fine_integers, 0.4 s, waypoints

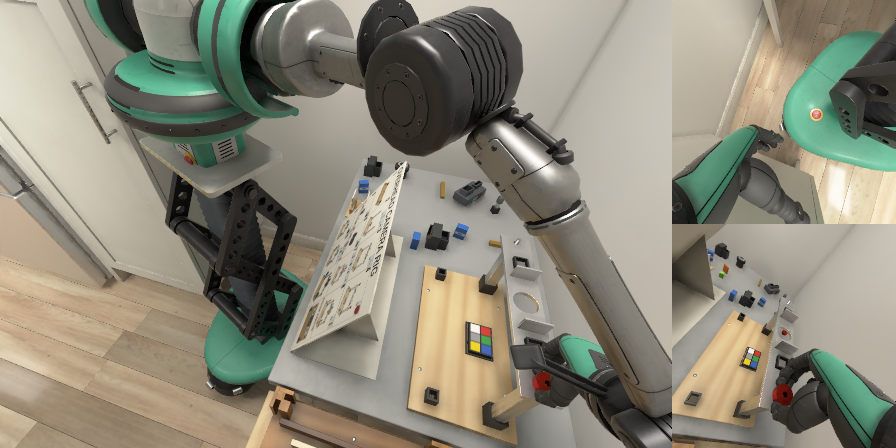R 1 -749 1017, 0 -1 -100, 99 16 0, 23, tips 15 28 124, 24 64 125, 6 67 125, -10 40 65, -21 39 59. L 70 270 516, -64 5 -76, -74 23 64, 96, tips 15 12 123, 21 -106 124, 4 -106 125, -13 -107 122, -28 -104 102. Base. Camera -311 -604 1484, 54 44 -72, 65 -76 3
55,-74920,101698,20383,23888,-104,2258,1535,2812,12367,2350,6433,12460,605,6707,12506,-972,4002,6487,-2141,3909,5861,6998,27039,51612,15673,-20150,-6326,9600,1507,1206,12306,2110,-10570,12422,397,-10624,12529,-1254,-10687,12156,-2816,-10441,10220,0,0,0

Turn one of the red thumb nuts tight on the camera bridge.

105,-75064,101746,27954,14145,-74,551,1876,6252,10954,2127,4797,11884,503,4706,11697,-969,3996,6087,-1994,3911,5435,6980,27030,51624,15672,-20151,-6323,9600,1503,1197,12309,2112,-10565,12424,394,-10618,12530,-1257,-10691,12154,-2816,-10437,10222,-2,-1,2
